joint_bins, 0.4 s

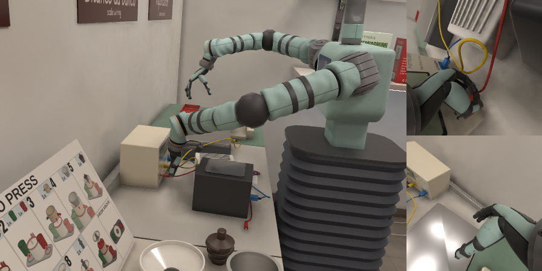R joints 79 72 -78 95 109 -70 66, 523 -258 243, -31 21 -93, 95 0 -31, 74, tips 12 -4 105, 18 83 105, 3 83 105. L joints 66 33 -79 62 96 -57 -33, 559 138 31, 19 37 -91, -10 93 36, 0, tips 15 -32 91, 17 -45 92, 5 -38 53. Torso joints 305. Base. Camera 364 1281 574, 8 -95 -31, -99 -11 8

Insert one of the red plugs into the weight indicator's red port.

128 126 128 125 129 128 127 234 128 128 128 128 128 128 128 128 128 128 122 132 114 134 126 117 0 128 128 128 128 128 128 128 128 128 128 128 128 128
